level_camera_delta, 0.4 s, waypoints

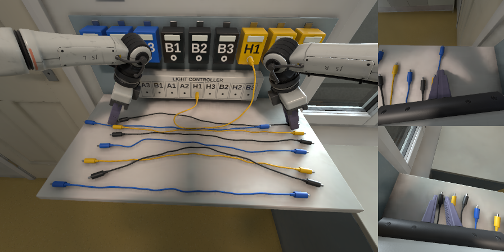R 345 390 385, 50 86 0, 0 0 -100, 22. L -258 389 394, -49 87 -7, -15 0 99, 0. Base. Camera 407, 0 73 69, 100 0 0

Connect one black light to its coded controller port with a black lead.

R500501500500500500500 L500500498500500500539 B500500500
